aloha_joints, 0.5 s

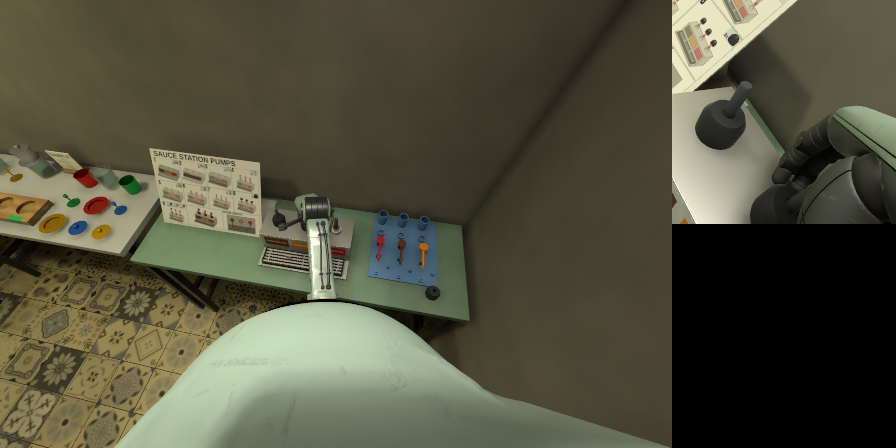R joints 2 12 95 6 -70 -10, 660 15 134, 1 -1 -100, 99 13 1, 52, tips 19 21 149, 30 92 150, 8 92 150, -13 48 80. Torso joints 737. Base. Head -8 56. Camera 100 -10 945, 55 -8 -83, -14 -99 0
[0.043, 0.212, 1.651, 0.109, -1.219, -0.182, 0.45, 0.019, 0.021, 0.149, 0.030, 0.092, 0.150, 0.008, 0.092, 0.150, -0.013, 0.048, 0.080, 0.737, 0.000, 0.000, 0.000, -0.141, 0.977]

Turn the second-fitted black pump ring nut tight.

[0.167, 0.347, 1.453, 0.519, -1.411, -0.930, 0.45, 0.019, 0.021, 0.149, 0.030, 0.092, 0.150, 0.008, 0.092, 0.150, -0.013, 0.048, 0.080, 0.737, 0.000, 0.000, 0.000, -0.141, 0.977]
